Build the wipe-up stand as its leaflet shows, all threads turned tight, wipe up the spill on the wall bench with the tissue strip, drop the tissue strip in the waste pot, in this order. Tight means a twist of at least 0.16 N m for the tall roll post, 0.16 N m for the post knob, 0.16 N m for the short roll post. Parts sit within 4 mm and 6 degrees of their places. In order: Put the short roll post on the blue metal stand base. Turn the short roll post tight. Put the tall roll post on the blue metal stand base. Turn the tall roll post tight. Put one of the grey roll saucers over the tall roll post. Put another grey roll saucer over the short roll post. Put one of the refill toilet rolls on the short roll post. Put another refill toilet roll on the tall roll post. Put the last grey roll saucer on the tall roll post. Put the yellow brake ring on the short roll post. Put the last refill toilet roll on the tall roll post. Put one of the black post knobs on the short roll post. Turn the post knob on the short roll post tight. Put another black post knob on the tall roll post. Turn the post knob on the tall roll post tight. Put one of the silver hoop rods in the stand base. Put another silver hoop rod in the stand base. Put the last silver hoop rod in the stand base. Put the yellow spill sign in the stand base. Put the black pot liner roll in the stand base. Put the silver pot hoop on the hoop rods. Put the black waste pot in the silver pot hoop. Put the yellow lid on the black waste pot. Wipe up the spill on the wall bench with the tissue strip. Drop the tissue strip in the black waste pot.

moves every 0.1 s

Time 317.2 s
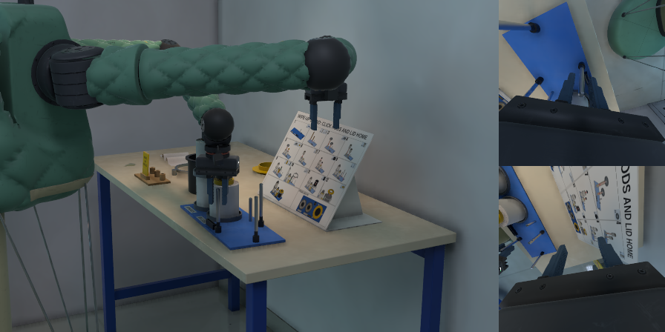C514 R556607787500600500594500535058e538544662 L481651752500600500401500517026e434563863

hold
L499487500
L498474501
L496460504500499500500
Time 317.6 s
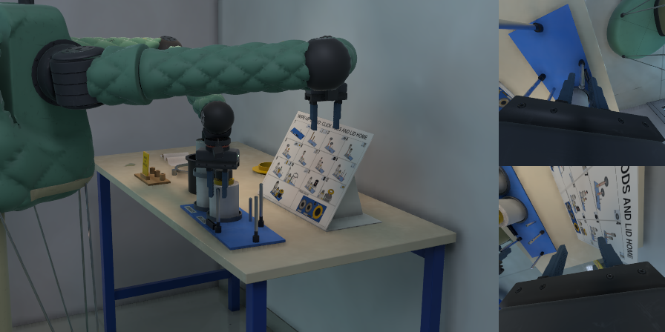C514 R556607787500600500594500535058e538544662 L481645752500600500401500517026e433560864

Re501504505 L491458510500498500500e490477512
L481465525500496500500e478480525
L471480538500494500503e467487535
L466491547500493500500
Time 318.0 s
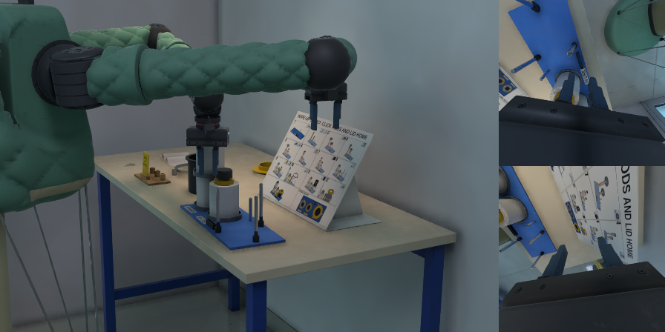C514 R556606787500600500594500535058e538544662 L473633763500600500401500510027e424551873

L465497548500494500504
L464500548500494500500
L465501547500493501500
L465502548500493501500e446500536
